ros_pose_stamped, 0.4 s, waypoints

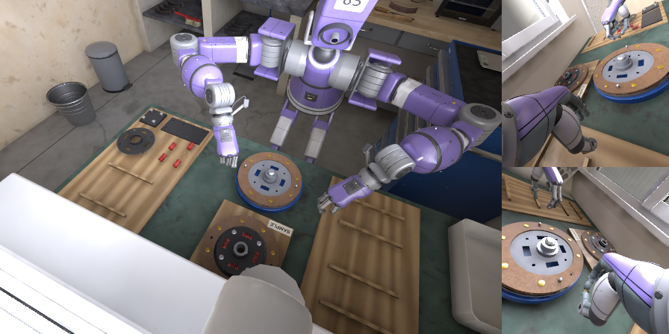R 505 -162 72, -2 -2 -100, 81 59 -2, 0, tips 18 35 106, 19 55 108, 7 44 66, -10 42 59. L 522 188 72, 0 0 -100, -69 72 0, 43, tips 14 -18 124, 23 -75 126, 6 -76 126, -10 -40 66. Base. Camera 960 51 730, -57 -17 -80, -39 92 7
right_pose: {position: {x: 0.5051, y: -0.1617, z: 0.0722}, orientation: {x: -0.453, y: -0.891, z: 0.012, w: 0.004}}
right_gripper: {position: 0.0000}
right_thumb: {thumb_x: 0.0177, thumb_y: 0.0349, thumb_z: 0.1062}
right_index: {index_x: 0.0187, index_y: 0.0550, index_z: 0.1078}
right_middle: {middle_x: 0.0066, middle_y: 0.0444, middle_z: 0.0660}
right_ring: {ring_x: -0.0099, ring_y: 0.0417, ring_z: 0.0591}
left_pose: {position: {x: 0.5217, y: 0.1877, z: 0.0722}, orientation: {x: -0.374, y: 0.928, z: 0.002, w: 0.001}}
left_gripper: {position: 0.0426}
left_thumb: {thumb_x: 0.0144, thumb_y: -0.0180, thumb_z: 0.1243}
left_index: {index_x: 0.0233, index_y: -0.0754, index_z: 0.1256}
left_middle: {middle_x: 0.0063, middle_y: -0.0759, middle_z: 0.1257}
left_ring: {ring_x: -0.0101, ring_y: -0.0403, ring_z: 0.0660}
base: {forward: 0.0000, left: 0.0000, turn_left: 0.000}

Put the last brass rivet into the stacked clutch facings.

right_pose: {position: {x: 0.5175, y: -0.1113, z: 0.0605}, orientation: {x: -0.447, y: -0.894, z: 0.011, w: 0.004}}
right_gripper: {position: 0.0004}
right_thumb: {thumb_x: 0.0186, thumb_y: 0.0379, thumb_z: 0.1047}
right_index: {index_x: 0.0195, index_y: 0.0527, index_z: 0.1065}
right_middle: {middle_x: 0.0066, middle_y: 0.0441, middle_z: 0.0654}
right_ring: {ring_x: -0.0099, ring_y: 0.0412, ring_z: 0.0584}
left_pose: {position: {x: 0.5217, y: 0.1880, z: 0.0724}, orientation: {x: -0.374, y: 0.928, z: 0.002, w: 0.001}}
left_gripper: {position: 0.0432}
left_thumb: {thumb_x: 0.0145, thumb_y: -0.0183, thumb_z: 0.1243}
left_index: {index_x: 0.0233, index_y: -0.0760, index_z: 0.1256}
left_ring: {ring_x: -0.0101, ring_y: -0.0403, ring_z: 0.0661}
base: {forward: -0.0001, left: 0.0000, turn_left: 0.000}
